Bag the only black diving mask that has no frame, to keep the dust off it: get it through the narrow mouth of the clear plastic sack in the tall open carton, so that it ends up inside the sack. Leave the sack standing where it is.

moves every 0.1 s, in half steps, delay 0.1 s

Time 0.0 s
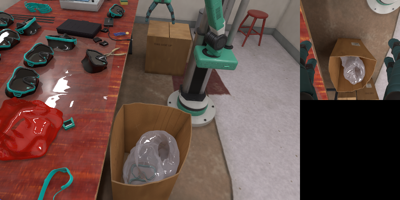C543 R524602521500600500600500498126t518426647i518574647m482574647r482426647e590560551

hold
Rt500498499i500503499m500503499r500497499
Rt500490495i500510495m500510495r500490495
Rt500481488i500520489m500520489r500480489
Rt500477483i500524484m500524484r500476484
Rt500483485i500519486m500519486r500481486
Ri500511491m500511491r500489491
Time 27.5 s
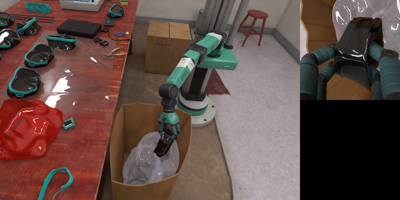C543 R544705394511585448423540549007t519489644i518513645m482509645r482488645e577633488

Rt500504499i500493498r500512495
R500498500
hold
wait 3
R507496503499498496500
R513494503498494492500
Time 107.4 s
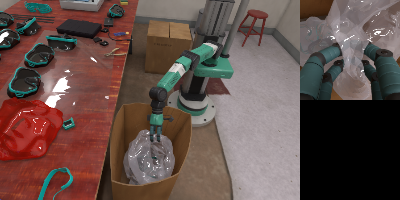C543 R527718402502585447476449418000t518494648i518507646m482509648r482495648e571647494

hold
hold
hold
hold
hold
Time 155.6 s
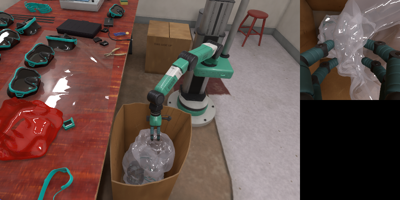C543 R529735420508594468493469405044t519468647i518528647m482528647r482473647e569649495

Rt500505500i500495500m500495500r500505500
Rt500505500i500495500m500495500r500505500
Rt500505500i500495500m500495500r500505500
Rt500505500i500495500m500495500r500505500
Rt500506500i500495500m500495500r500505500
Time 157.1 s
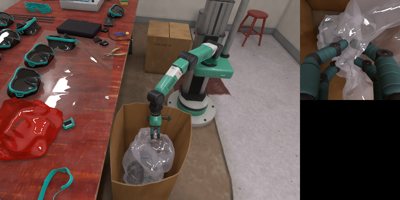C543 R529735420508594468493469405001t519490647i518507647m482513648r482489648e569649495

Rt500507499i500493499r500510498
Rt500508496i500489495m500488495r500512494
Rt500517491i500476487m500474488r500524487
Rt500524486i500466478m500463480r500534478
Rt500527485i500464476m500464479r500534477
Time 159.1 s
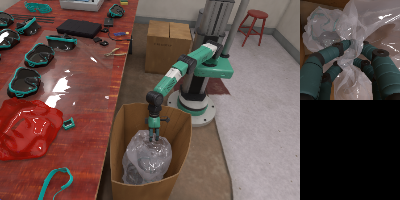C543 R525732412505591459506458409000t518494647i518504647m482510647r482495647e568656494

R492490481494492508500
R493490487495492507500
R494488491495492507500
R497488495497492505500
R497484495497492505500
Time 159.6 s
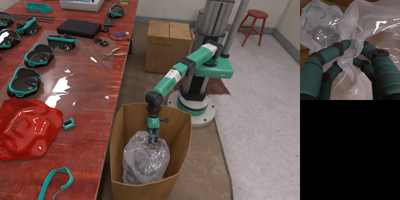C543 R523729409504589455515455412000t518494647i518504647m482510647r482495647e568658494

R497486495497492507500
R497488495497492507500
R497486495497492507500
R497488495497492507500
R497486497497490507500
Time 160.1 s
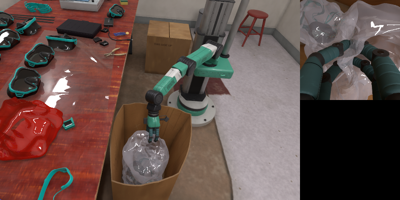C543 R523726407502589454523455414000t518494647i518504647m482509647r482495647e568657494

R497488497497492505500
R497490497499494504500
hold
hold
hold
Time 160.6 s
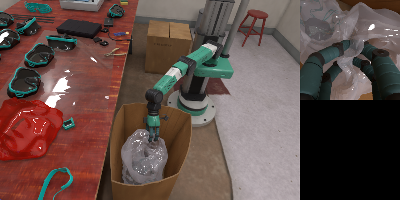C543 R522725407502588453528455415000t518494647i518504647m482509647r482495647e568657494

hold
hold
hold
hold
hold
hold
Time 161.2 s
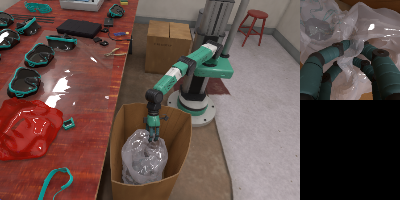C543 R522725407502588453528455415000t518494647i518504647m482509647r482495647e568657494

hold
hold
hold
hold
hold
R500494500498496502500
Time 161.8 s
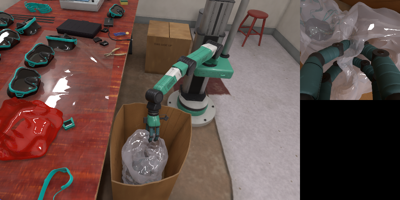C543 R522725407502588453528455415000t518494647i518504647m482509647r482495647e568657494

R500490500497494503500
R502484500497492505500
R502482500497492505500
R502480498495492505500
R500482498495492505500
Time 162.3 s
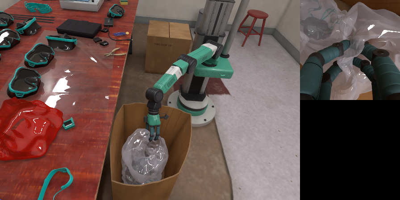C543 R523722407502588452533454418000t518494647i518504647m482509647r482495647e569652494

R502482500497492507500
R502486500497490507500
R502490500497488507500
R500494498497488507500
R500498500500488508500
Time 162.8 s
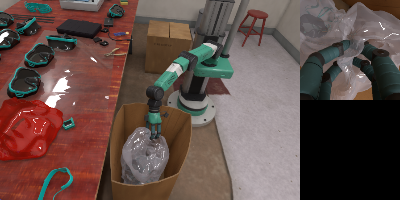C543 R523719406502586450542453422000t518494647i518504647m482509647r482495647e569649495

R500498500500488508500
R502498500500488508500
R500496498500488508500
R500498498500488508500
R500498500498488509500
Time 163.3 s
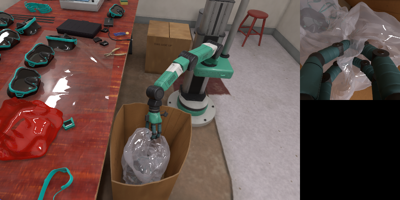C543 R523719406502587450552456427000t518494647i518504647m482509647r482495647e569649495

R502498500498488509500
R500496500500488508500
R500498500500488508500
R500498500499488506500
R500496498499490506500
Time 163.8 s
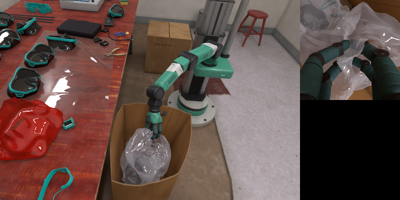C543 R523719406502586450561459432000t518494647i518504647m482509647r482495647e569648495

R500498500499492504500
R500498498499496504500
hold
hold
hold
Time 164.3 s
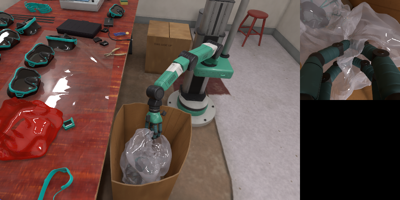C543 R523718406502586450565461435000t518494647i518504647m482509647r482495647e569649495

R500498500
hold
hold
hold
hold
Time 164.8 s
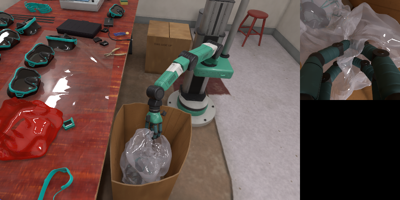C543 R523718406502586450565461435000t518494647i518504647m482509647r482495647e569649495

hold
hold
hold
hold
hold
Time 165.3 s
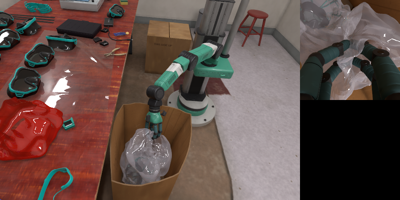C543 R523718406502586450565461435000t518494647i518504647m482509647r482495647e569649495

hold
hold
hold
hold
hold
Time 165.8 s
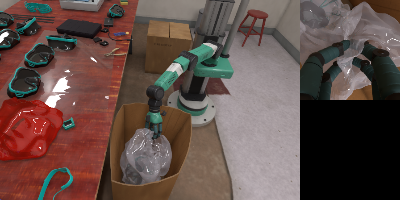C543 R523718406502586450565461435000t518494647i518504647m482509647r482495647e569649495

hold
hold
hold
hold
hold
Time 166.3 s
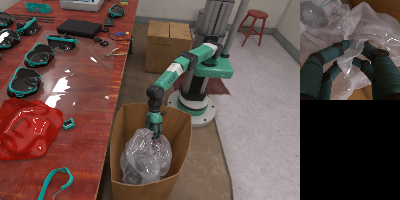C543 R523718406502586450565461435000t518494647i518504647m482509647r482495647e569649495

hold
R500500498498498502500
R500502498499496504500
R502504498499492506500
R501506496497492507500
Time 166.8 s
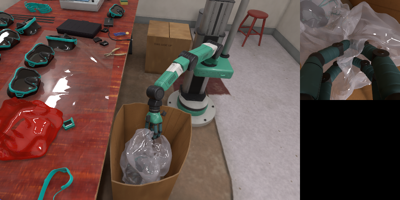C543 R523719406502586450567461436000t518494647i518504647m482509647r482495647e569649495

R501506496497490507500
R501506496497490507500
R499504496499492506500
R499506496499494504500
R500510498
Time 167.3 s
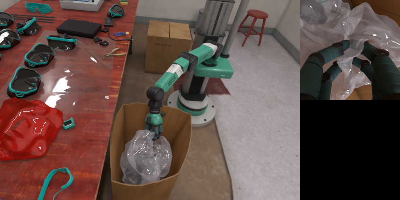C543 R524720405502586449573464442000t518494647i518504647m482509647r482495647e569651494

R500516500
R500520500
R500520500
R500518500
R500518500
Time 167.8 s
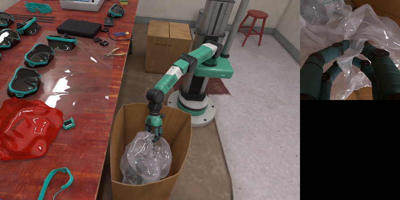C543 R524725405502586449573464443000t518494647i518504647m482509647r482495647e569653494

R500518500
R500520500
R500520500
R500522500
R500520500
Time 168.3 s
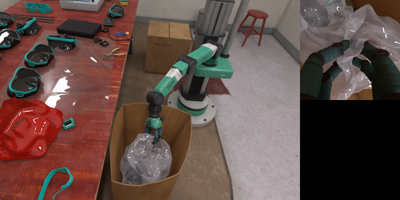C543 R524729405502586449573464443000t518494647i518504647m482509647r482495647e569656494

R500518500
R500514500
hold
hold
hold
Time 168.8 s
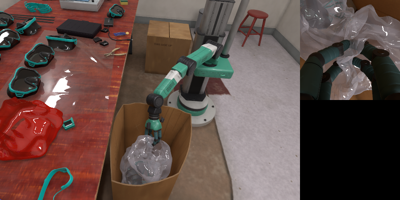C543 R524732405502586449574464443000t518494647i518504647m482509647r482495647e569657494

hold
Rt500523487i500467478m500467480r500532479
Rt500510493i500482488m500480489r500518489
Rt500483500i500513499m500510499r500487499
Rt500467501i500536500m500531500r500465500
Rt500462500i500541500m500537500r500460500
Rt500476499i500538498m500527500r500471500
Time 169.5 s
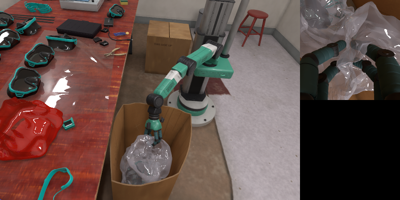C543 R524732405502586449574464443036t518471648i518524648m482525647r482476647e569657494

Rt500491499i500518498m500512499r500488499
Rt500499500i500503500m500503500
Ri500496501
Ri500495501
hold
